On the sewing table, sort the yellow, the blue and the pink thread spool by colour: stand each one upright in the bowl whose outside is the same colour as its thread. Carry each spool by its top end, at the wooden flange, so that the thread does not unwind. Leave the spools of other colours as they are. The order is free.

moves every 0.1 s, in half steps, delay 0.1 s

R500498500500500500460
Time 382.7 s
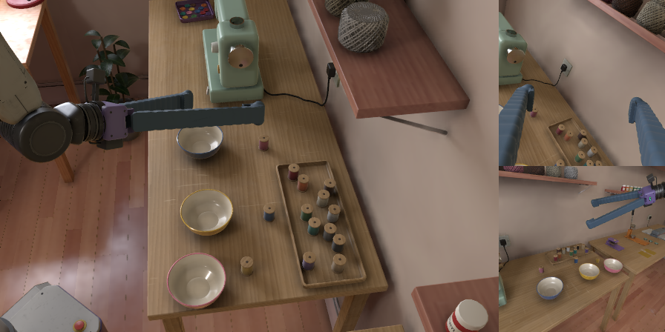C549 R489676442567543561574466442190e386527382

R503508499500500500460
R508524496501500503460
R516548495502502507460
R523572493503502509460
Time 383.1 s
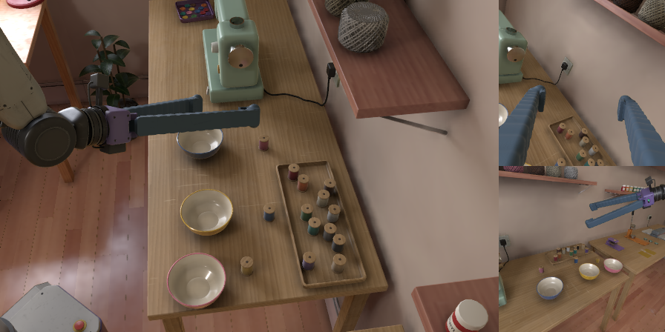C549 R491682442566544561575468442126e392530381

R528588492505502510460
R532596487504504512460
R529600488504504514462
R528598490502504513500
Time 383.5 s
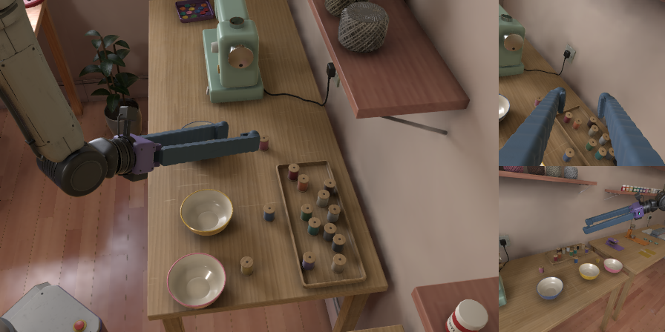C549 R497703440563547562576477439053e409546378

R531600489502504513500
R530598491504502514500
R530598491504502514500
R530598491504504514500
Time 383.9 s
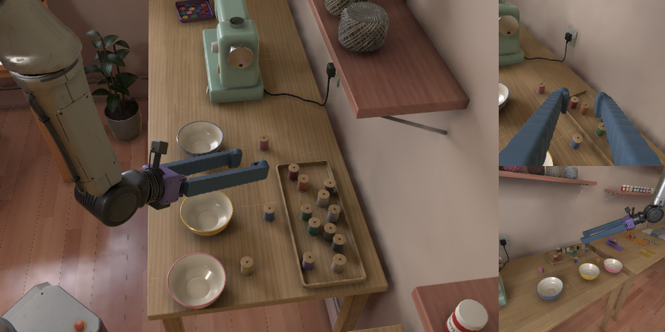C549 R504725438558552563578488438054e424564375

R530598493503504516500
R531596495504504514500
R528586497503502511500
R523574501499502508500
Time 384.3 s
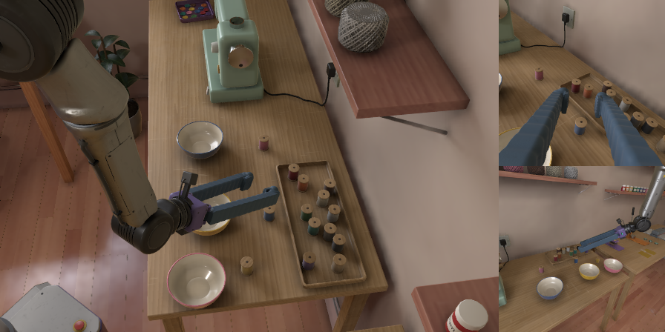C549 R511747437553555564578498437054e435582372

R516554503499502504500
R511538504499504502500
R508520502
R502506501
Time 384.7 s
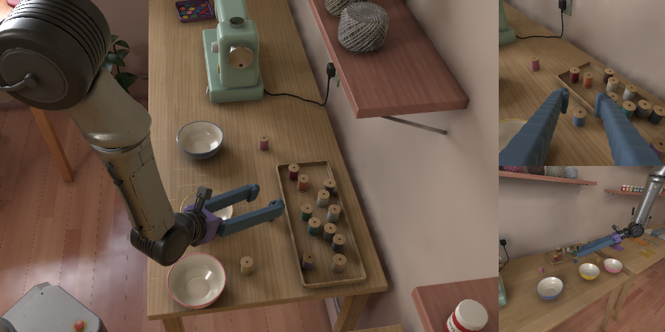C549 R514756438552556564577500436054e439590373

hold
hold
hold
hold
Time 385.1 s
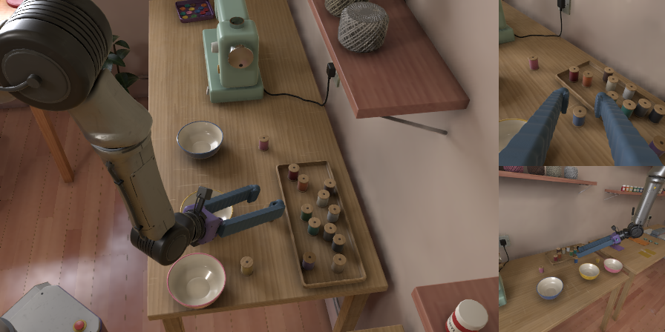C549 R514757438553557563577500436054e439590374

hold
R499494497
hold
hold
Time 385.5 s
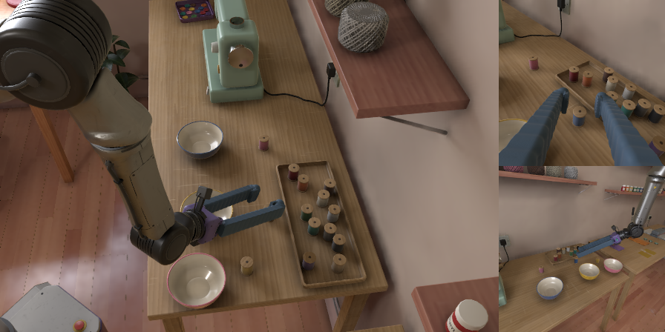C549 R514756438553557563577500436054e438589374

hold
R504512506
R510528514
R515538518
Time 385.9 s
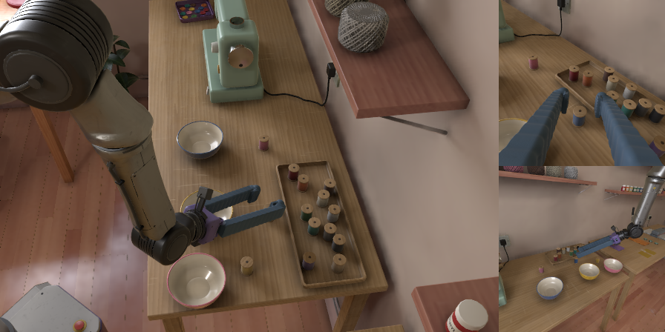C549 R515760439552557564577500436054e440593375

R514538515
R511532512
R509526511
R507518511
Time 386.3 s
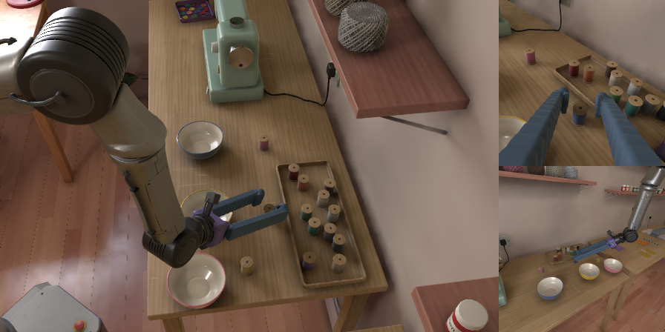C549 R518768442552557564577500436054e443601377

R504510506
R501504503
hold
hold
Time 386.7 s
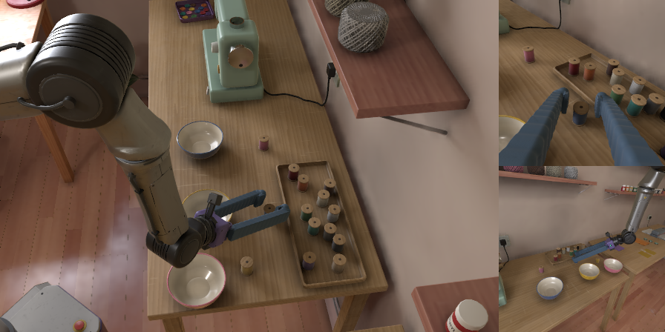C549 R518769443553557563577500436054e444602379

hold
R499496497500500500470
hold
hold
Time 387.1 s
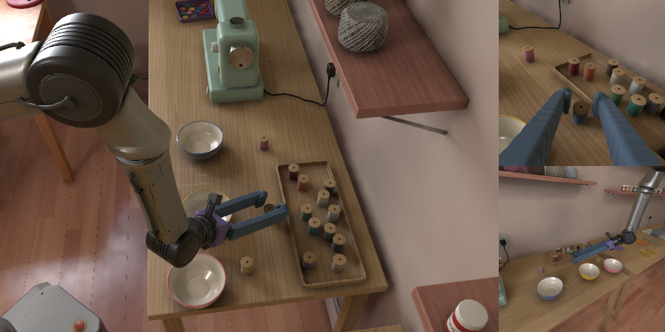C549 R518769443553557563577500436031e444602378

hold
R497488501
R496472505
R486456517
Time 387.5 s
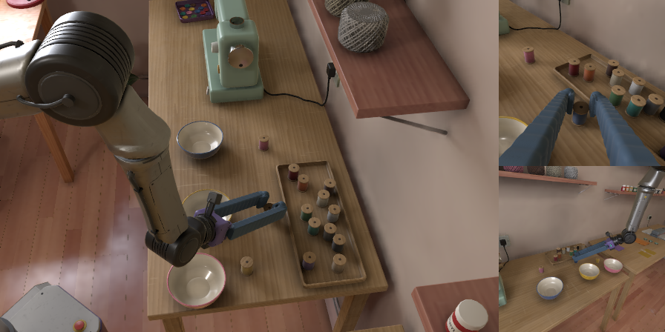C549 R518767444553557563577500436031e443600379

R472444535
R455444555500498500504
R445450570
R442460576
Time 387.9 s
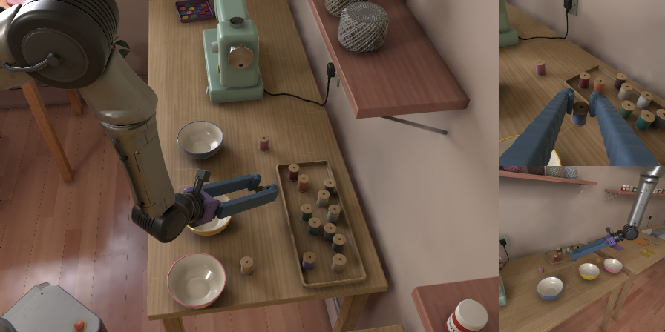C549 R509756455553557563577499436031e439588389

R438468579
R436474580
R436478580
R436480580
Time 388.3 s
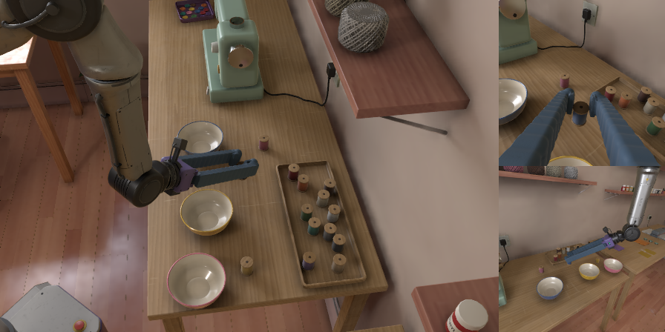C549 R496750472553557563577499436031e434582406

R435484582
R433488581
R435490582502498501500
R436494580
